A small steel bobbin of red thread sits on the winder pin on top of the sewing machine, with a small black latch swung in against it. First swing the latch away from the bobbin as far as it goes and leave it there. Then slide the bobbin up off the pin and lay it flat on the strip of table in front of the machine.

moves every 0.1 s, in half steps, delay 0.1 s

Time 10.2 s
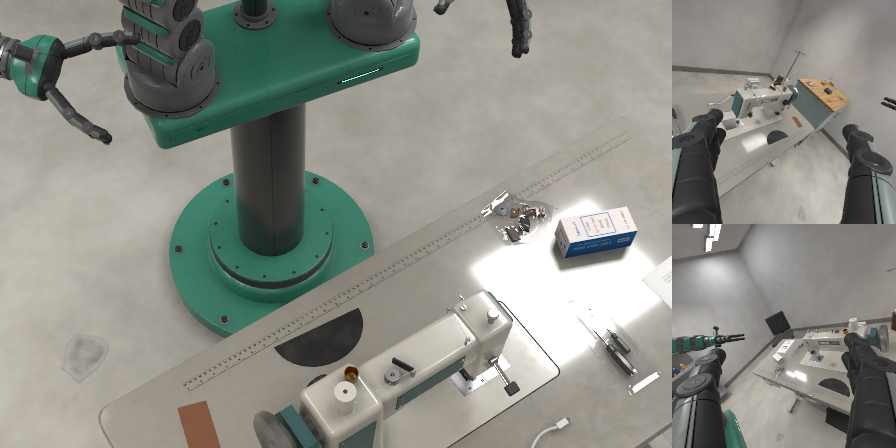C556 R430791501597507475475541412126t500425646i512574647m488574647e367770579 L568807548469529410410459518126t500575645i512426647m488426647e555755654

hold
R506504494t500506500i500494500m500494500
R516508486498500502500t500512500i500489500m500489500
R529516475498500506500t500511500i500489500m500489500
R541522465496502510500t500509499i500490499m500490499
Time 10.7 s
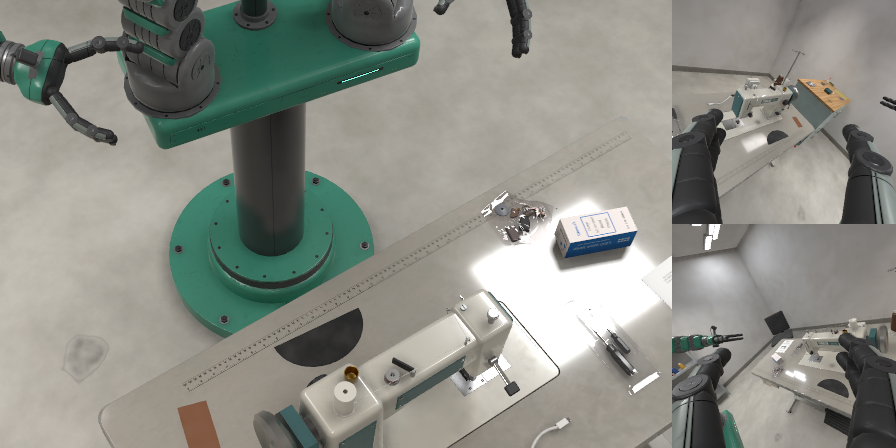C556 R433793499596508475474539412114t500434646i512565647m488565647e367770578 L568807548469529410410459518126t500575645i512426647m488426647e555755653

R555528455494502514500t500507500i500489500m500489500
R565534444494502518500t500506500i500489500m500489500
R571538438493502522500t500506500i500488500m500488500
R572540434491504524500t500506500i500489500m500489500
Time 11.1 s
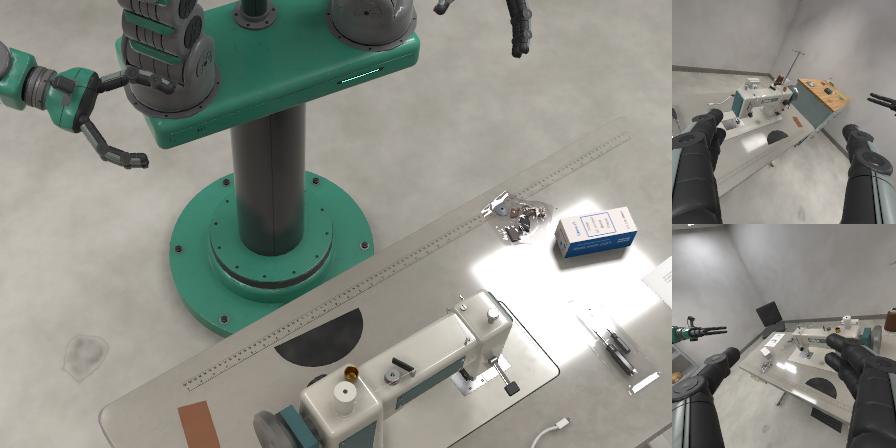C556 R445799488595518474469533411093t500443646i512552647m488552647e372768568 L568807548469529410410459518126t500575645i512426647m488426647e555755653

R576540436489504528500t500507500i500489500m500489500
R576540436489504530500t500508500i500488500m500488500
R574538436489506530500t500509500i500488500m500488500
R574538436487506530500t500509500i500488500m500488500
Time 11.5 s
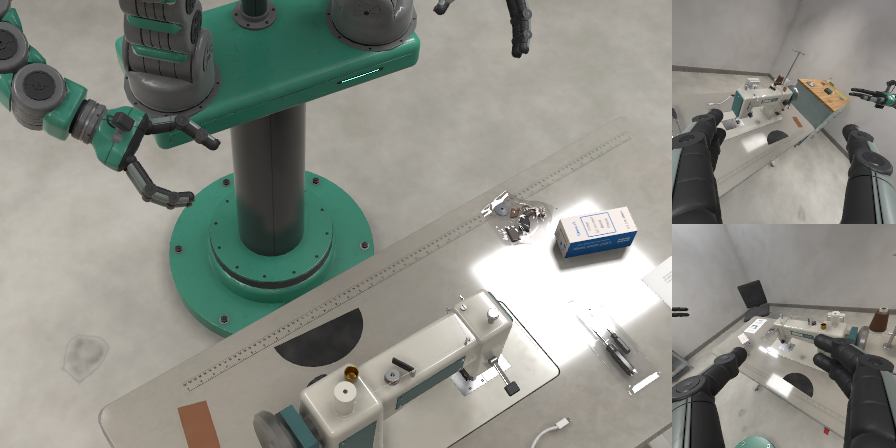C556 R461809474589535471463519409071t500451646i512539647m488539647e384763554 L568807548469529410410459518126t500575645i512426647m488426647e555755654

R574538436487504530500t500509500i500488500m500488500
R576540436487504530500t500509500i500488500m500488500
R576540436487506530500t500511500i500494500m500494500
R574538436487506530500t500512500i500495500m500495500
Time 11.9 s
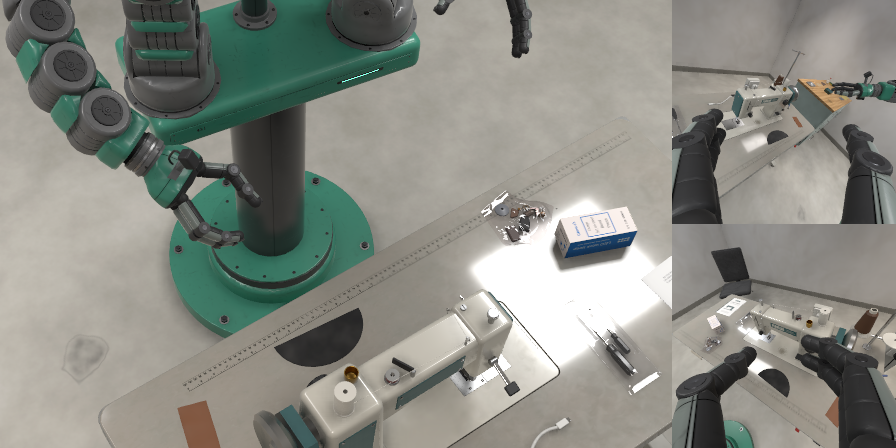C556 R477818459579552466459502409046t500462646i512525647m488525647e402758540 L568807548469529410410459518126t500575645i512426647m488426647e555755653

R574540434489504528500t500512500
R574544436489504526500t500503499i500495499m500495499
R572548436489504524500t500511496i500490497m500490497
R573550440489504522500t500502500i500500499m500500499
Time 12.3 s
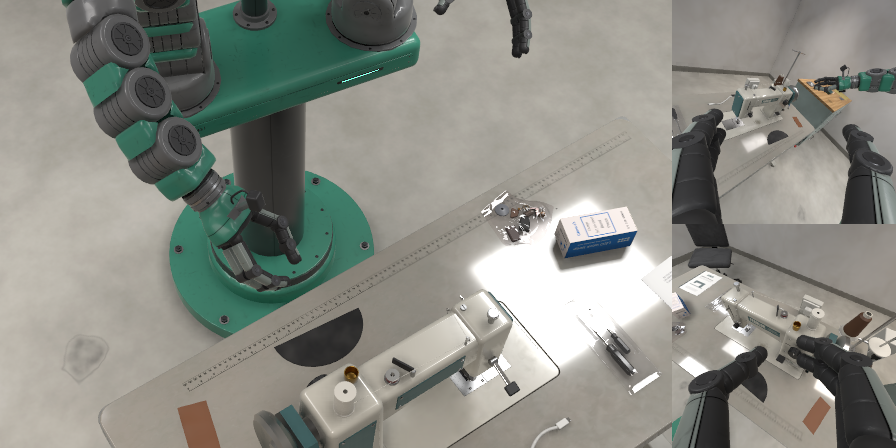C556 R495829444564565460459485410028t500474645i512519646m488519646e429756525 L568807548469529410410459518126t500575645i512426647m488426647e555755654

R569556442490504518500t500507499i500498499m500498499
R563560446492504514500t500499502i500505502m500505502
R553560457t500500501
R539558467498502504500
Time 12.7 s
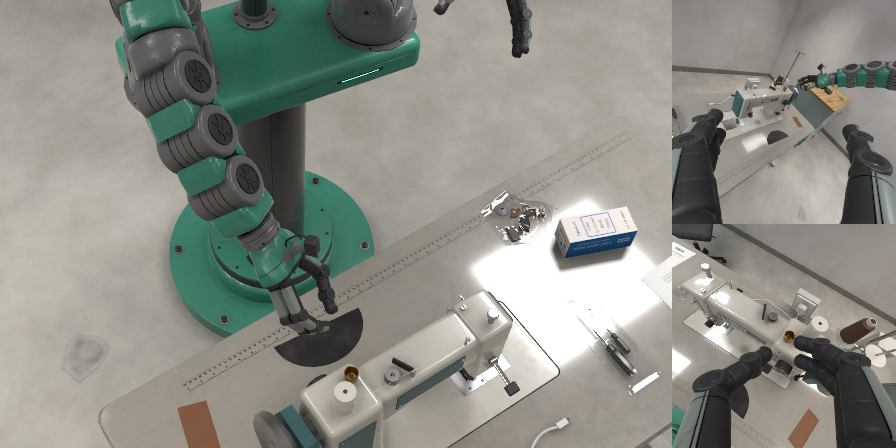C556 R507840433557569456460476412025t500478645i512520646m488520646e444760517 L568807548469529410410459518126t500575645i512426647m488426647e555755654

R526546479
R516534488i500501500m500501500
R508520492
hold
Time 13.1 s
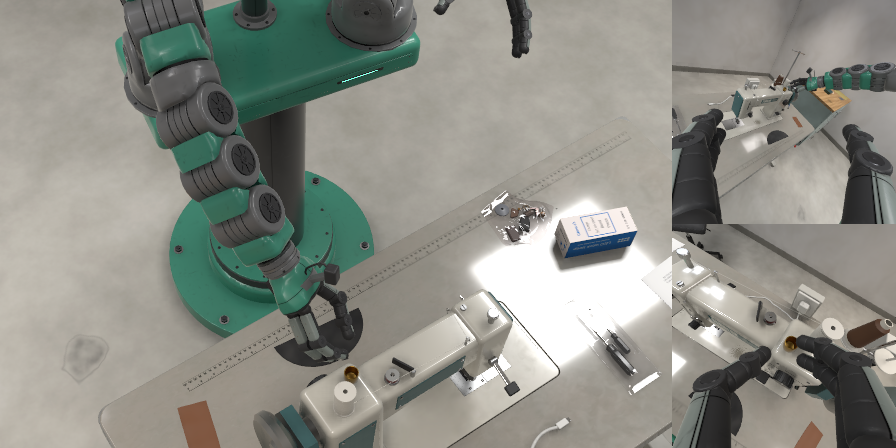C556 R512849429556570455460476412027t500477646i512522647m488522647e450767509 L568807548469529410410459518126t500575645i512426647m488426647e555755654

hold
R502500500498498500500
R516498502498490498500
R532498503500480498500
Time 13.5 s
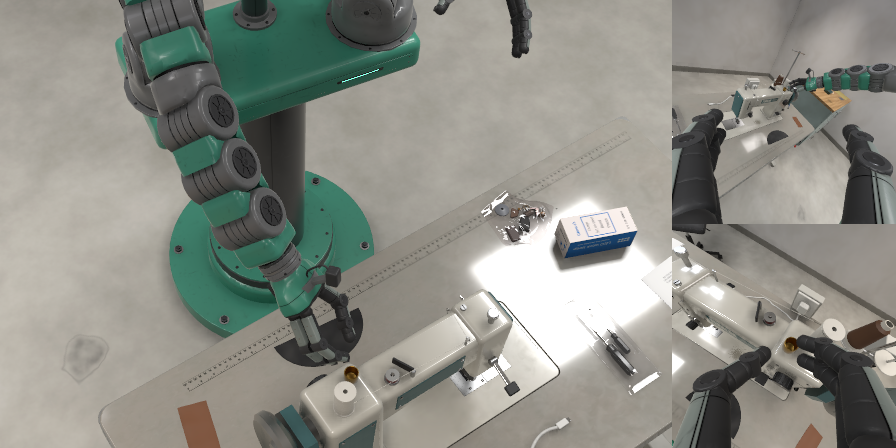C556 R513849429557569455461475411028t500477646i512522647m488522647e450768509 L568807548468529410410459518126t500575645i512426647m488426647e555755653

R548504503500470500500
R562512506500464500500
R562524508500464500500
R552528511500464498500
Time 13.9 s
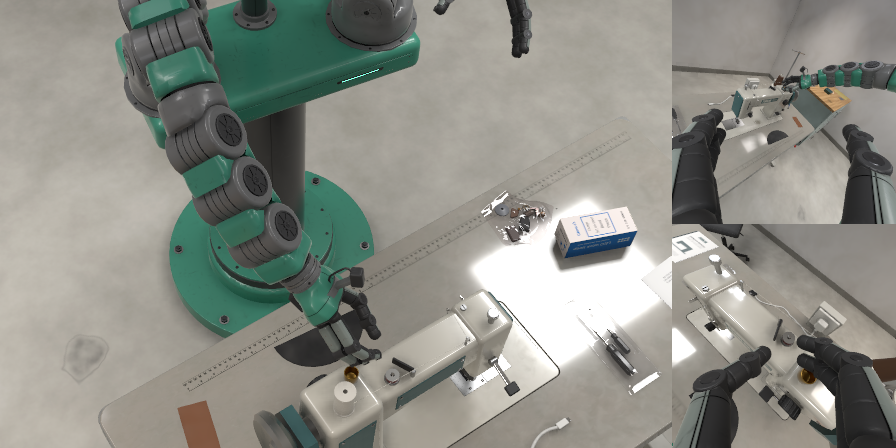C556 R525851430565570470482475405028t500477646i512522647m488522647e453771502 L568807548469529410410459518126t500575645i512426647m488426647e555755654

R534526509500466498500
R520524508500472498500
R512516508500480500500
R508510508500488500500
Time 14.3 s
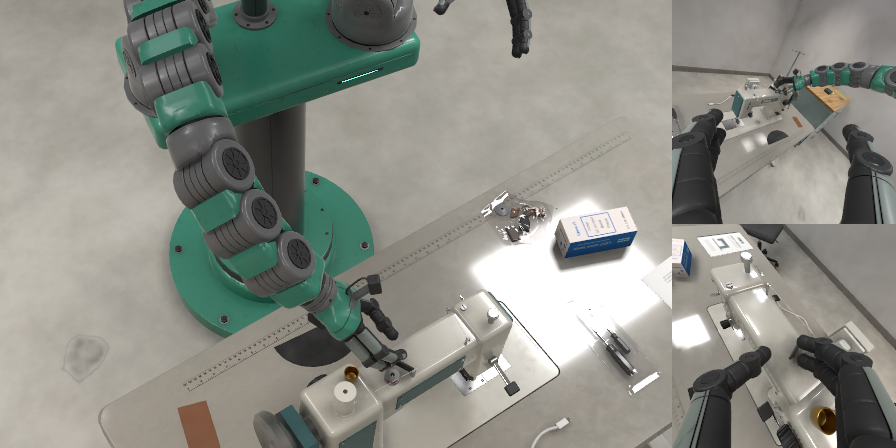C556 R532856432571569485504475403028t500477646i512522647m488522647e456779493 L568807548469529410410459518126t500575645i512426647m488426647e555755654

R508508508
R510506508
R512506510
R512506510
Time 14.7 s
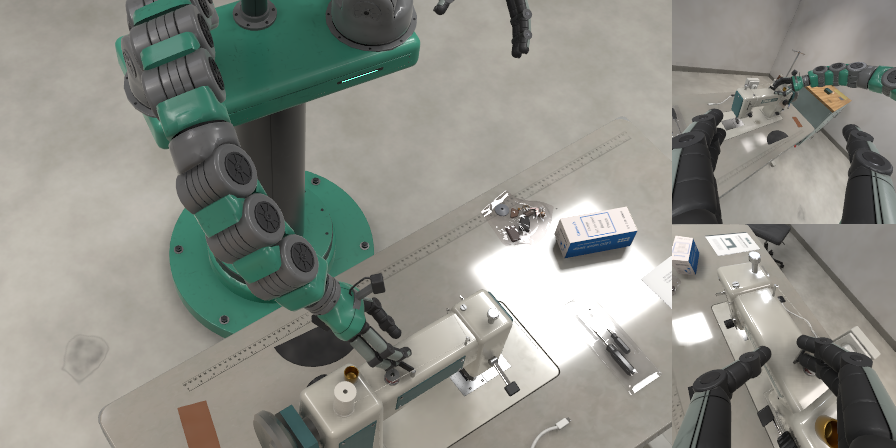C556 R533857434571569487507475404029t500477646i512522647m488525647e456781492 L568807548468529410410459518126t500575645i512426647m488426647e555755653

R512506510m500496500
R512506508m500495499
R510506506m500494499
R506504502
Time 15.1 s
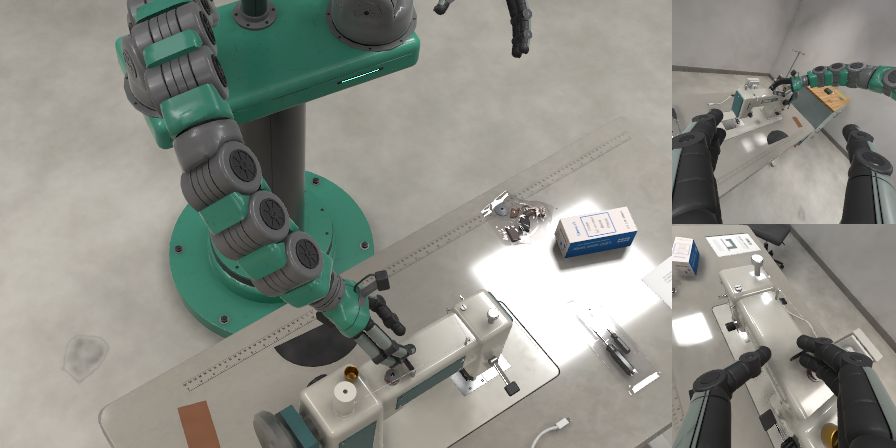C556 R535857435571569487507475404029t500477646i512522647m488525647e457780493 L568807548468529410410459518126t500575645i512426647m488426647e555755653

R498496496
R490486488m500493500
R483480470m500497500
R481480454m500501500
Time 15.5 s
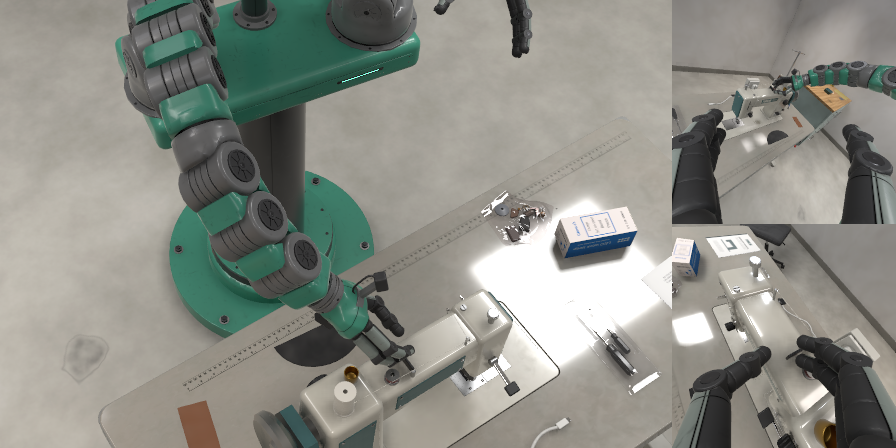C556 R533856433571569488508475403026t500477646i512522647m488519646e457780493 L568807548469529410410459518126t500575645i512426647m488426647e555755654

R489492450m500503500 L500500500
R501506460
R505504476
hold
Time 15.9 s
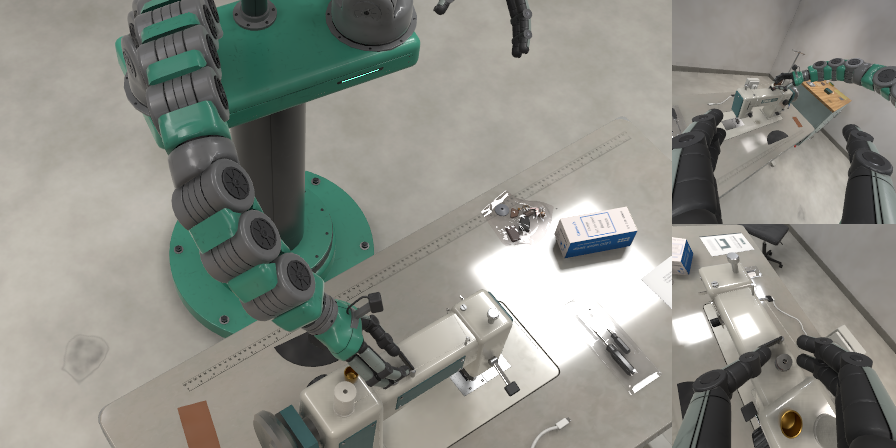C556 R532854424571569488508476403028t500477646i512522647m488522646e458783487 L568807548469529410410459518126t500575645i512426647m488426647e555755654

hold
hold
R498512498
R498524496
R500526498500498500500
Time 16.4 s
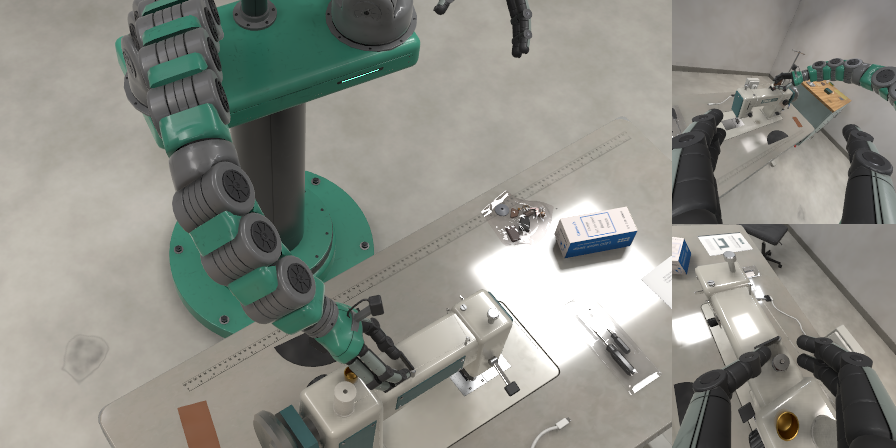C556 R532855423571569488508475403028t500477646i512522647m488522646e458785486 L568807548468529410410459518126t500575645i512426647m488426647e555755654

R500520500t500503500i500497500m500498500
R500514500t500503499i500497499
R500510500t500506498i500495498m500496499
R500506500t500503500i500496500m500496500
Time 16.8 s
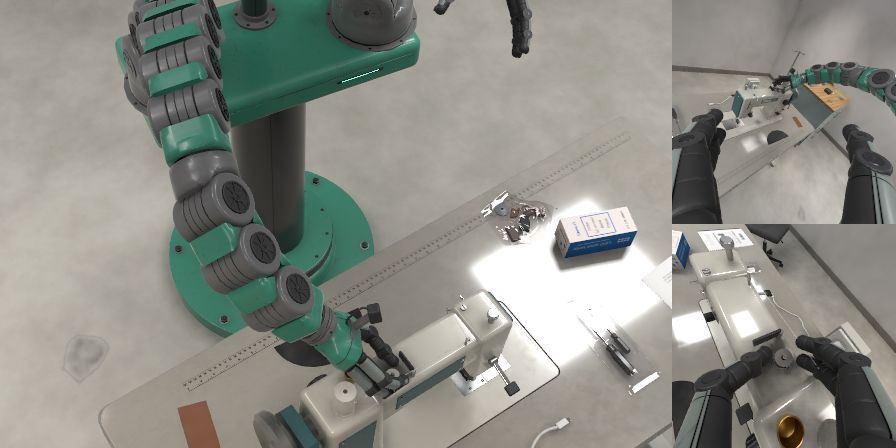C556 R532860423571569489509475404024t500479645i512520647m488521646e458787485 L568807548468529410410459518126t500575645i512426647m488426647e555755654

R500504500t500501500i500499500m500499500
Rt500504499i500497499m500497499
Rt500508497i500494498m500494498
Ri500494498
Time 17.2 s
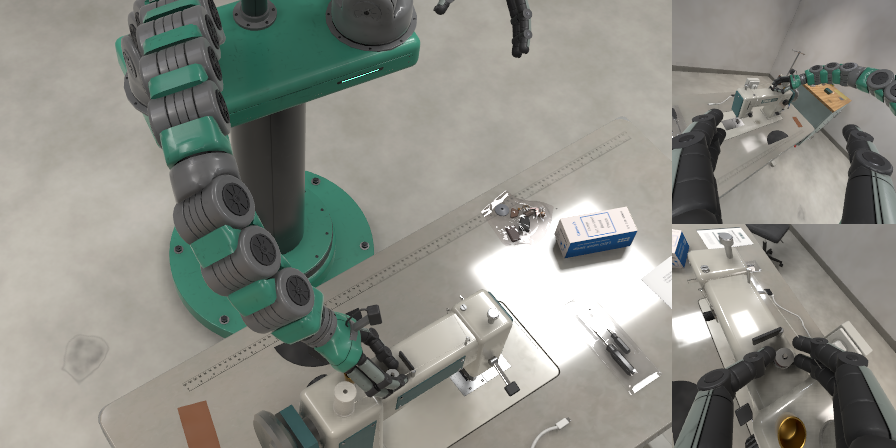C556 R532860423571569489509475404018t500483644i512517646m488518646e458788484 L568807548468529410410459518126t500575645i512426647m488426647e555755654

Rt500504499i500498500m500497500
Rt500502500m500498500
R500496500t500503499
R500492500t500504499i500499500m500497499
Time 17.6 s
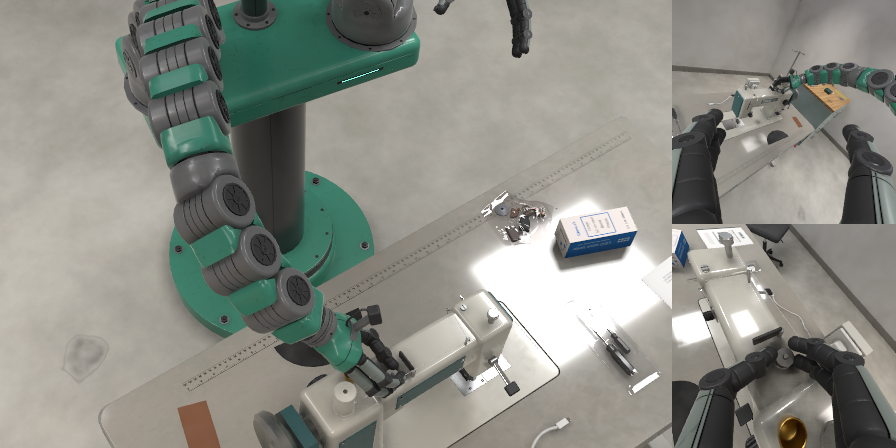C556 R532861423571569489509475404013t500484644i512513645m488516646e458788484 L568807548468529410410459518126t500575645i512426647m488426647e555755654

R500488500i500499500
R500484500t500502500i500501501m500498500
R500478498i500501501
R500474498m500497499
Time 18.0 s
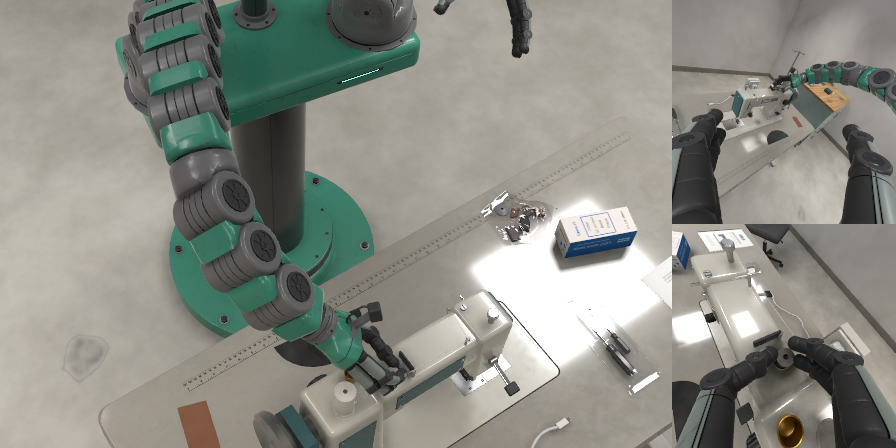C556 R532858423571569489509475404013t500485644i512513645m488517646e458786485 L568807548468529410410459518126t500575645i512426647m488426647e555755654

R498474500t500503499i500499500m500496499
R498478500
R500486500
hold
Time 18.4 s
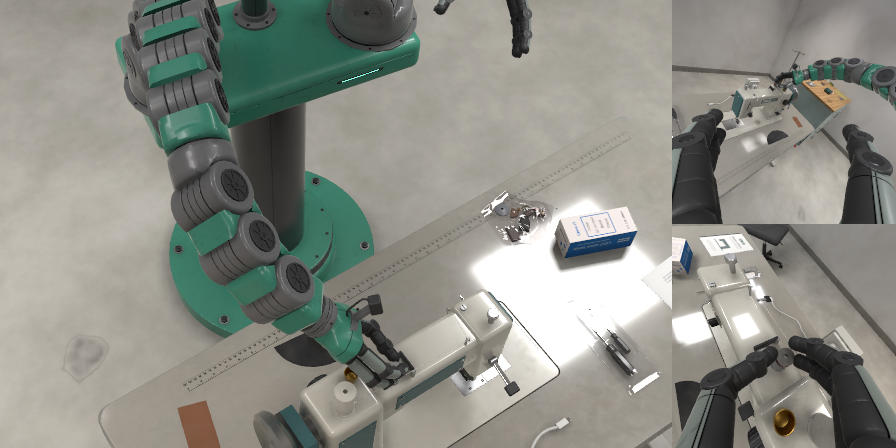C556 R531853423571569488509475404013t500485645i512513646m488517646e458784486 L568807548468529410410459518126t500575645i512426647m488426647e555755654

Rm500496499
hold
R498500502
R488498510
R476494521
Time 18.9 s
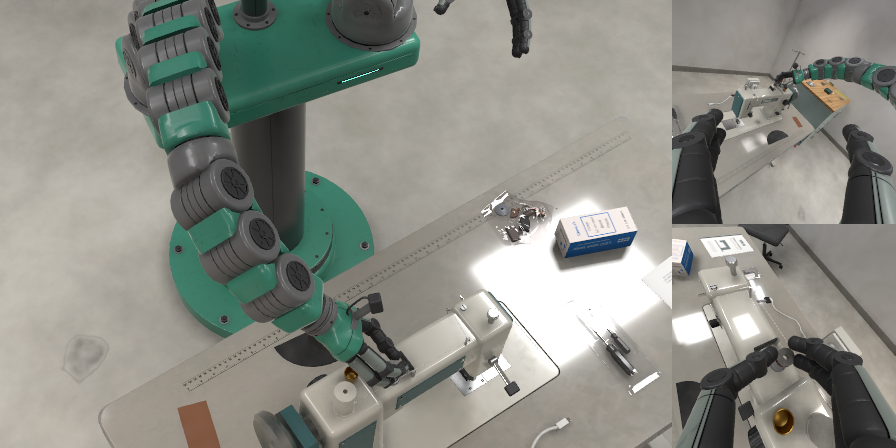C556 R531852423571569489509475404013t500485645i512512646m488517646e458783486 L568807548468529410410459518126t500575645i512426647m488426647e555755654

R463490533
R449488545
R433492550e443460541
R423498556t500504499i500499500m500495499e435464544
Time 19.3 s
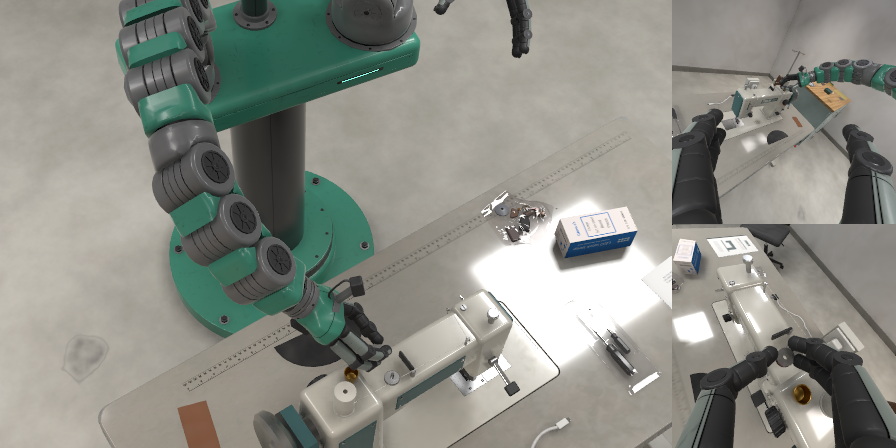C556 R522850432572569488508475404013t500485645i512512646m488517646e447776494 L568807548468529410410459518126t500575645i512426647m488426647e555755653

R413506554t500505498i500498499m500494498e423476542
R411514546t500506498i500497499m500493498e421490534 L500500500
R409528536502500502500t500507498i500497499e421502524
R411540524i500497499m500492497
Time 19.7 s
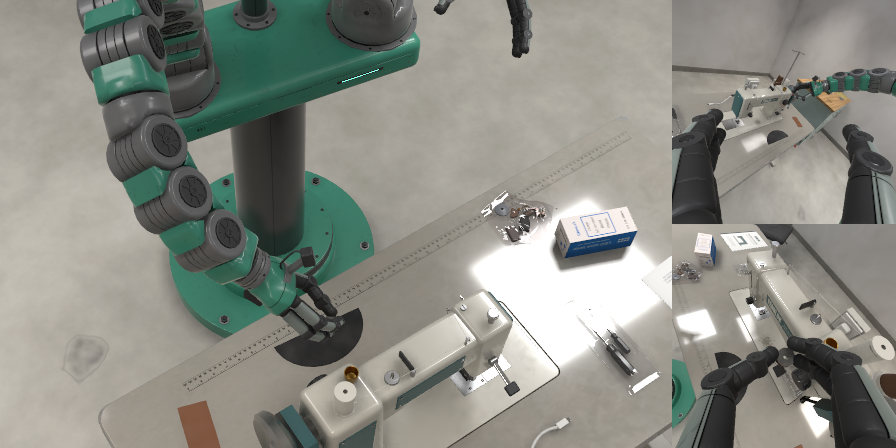C556 R506852442572569488508474404011t500486644i512511645m488517646e434773501 L568807548468529410410459518126t500575645i512426647m488426647e555755653

R416556516m500491497
R424568508t500507497i500498499m500490496
R442580501m500490497
R460592501
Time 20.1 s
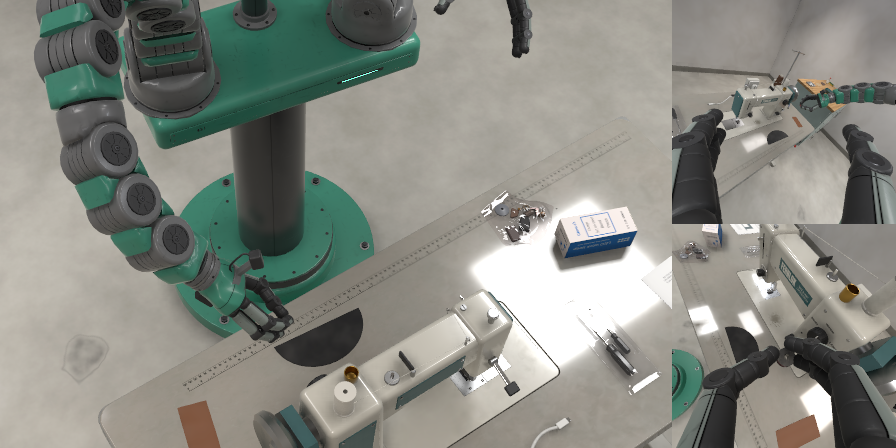C556 R488863446571569488508475404009t500486645i512508644m488517646e418779502 L568807548468529410410459518126t500575645i512426647m488426647e555755654

R472600499
R480602498
R488600498
R492600498
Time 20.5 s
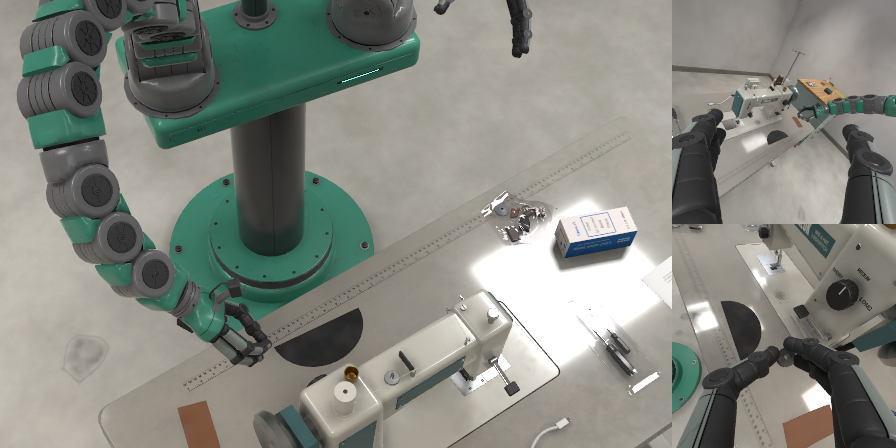C556 R480884445571569488508475403008t500487644i512508644m488517647e411794496 L568807548468529410410459518126t500575645i512426647m488426647e555755654

R494590496
R494580496
R498564498
R498546498
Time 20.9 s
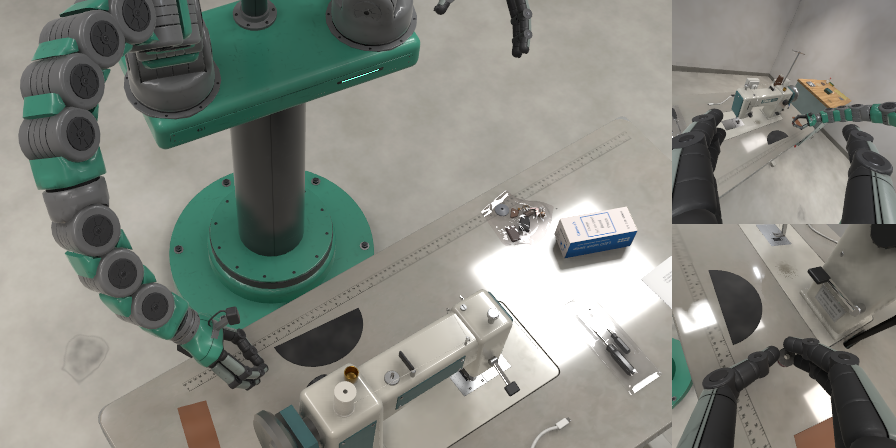C556 R479906445571569489508476403008t500487644i512508644m488517647e409812490 L568807548469529410410459518126t500575645i512426647m488426647e555755654

R498532500t500505499i500500501
R500522502t500502500i500503502m500493498
R500516500t500501500
R500512500m500496498
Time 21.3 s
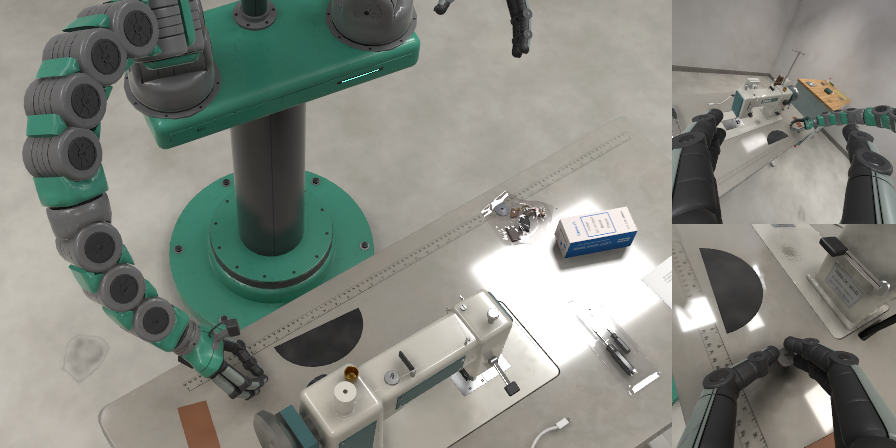C556 R479912445571569488508475403009t500486645i512508645m488516647e409816489 L568807548468529410410459518126t500575645i512426647m488426647e555755654

R500508500t500501499i500499499m500499499
R500504500t500501499m500501500
R500502498t500500499i500500499m500502500
R500502498t500498500i500502500m500502500
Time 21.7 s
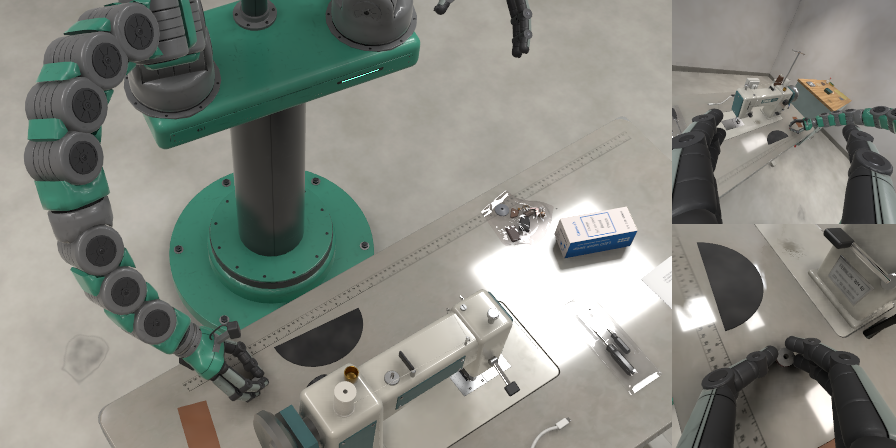C556 R479914445571569488508475403011t500485645i512509645m488517646e409817488 L568807548468529410410459518126t500575645i512426647m488426647e555755654

Rt500497500i500503500m500502500
Rt500493501i500508501m500505500
Rt500492501i500508501m500504500
Rt500491501i500508501m500502500
